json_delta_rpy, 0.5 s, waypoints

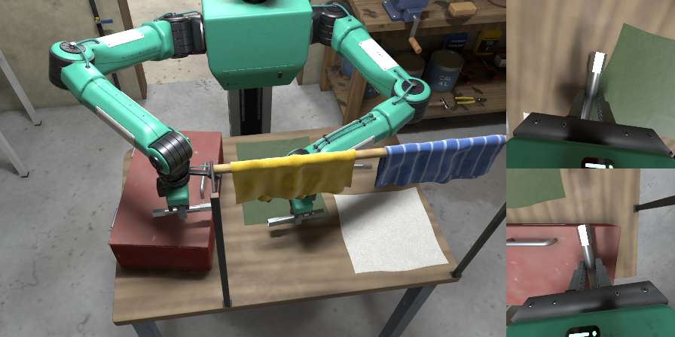R 665 -265 194, 0 0 -100, 100 0 0, 20. L 637 33 64, 0 1 -100, -100 -9 0, 25. Base. Camera 1301 -174 1091, -63 8 -77, 14 99 0

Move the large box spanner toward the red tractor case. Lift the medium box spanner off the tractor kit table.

{"right": {"position": {"x": -7.4, "y": 2.2, "z": 5.9}, "rotation": {"roll": -0.1, "pitch": -0.5, "yaw": 0.0}, "grip": 0.14}, "left": {"position": {"x": -6.4, "y": 2.0, "z": 5.0}, "rotation": {"roll": -0.1, "pitch": -0.5, "yaw": 0.0}, "grip": 0.17}, "base": {"forward": -78.7, "left": 16.4, "turn_left": 0.1}}
